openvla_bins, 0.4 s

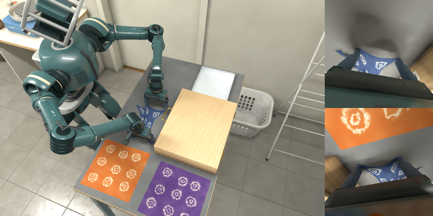R -103 150 1250, 12 45 89, -93 -27 26, 104. L -35 -3 1362, -3 75 67, 93 26 -25, 102. Base. Camera 1091, -5 -61 -79

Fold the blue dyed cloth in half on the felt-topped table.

129 129 126 128 128 128 249 131 127 128 128 128 128 245 128 128 128
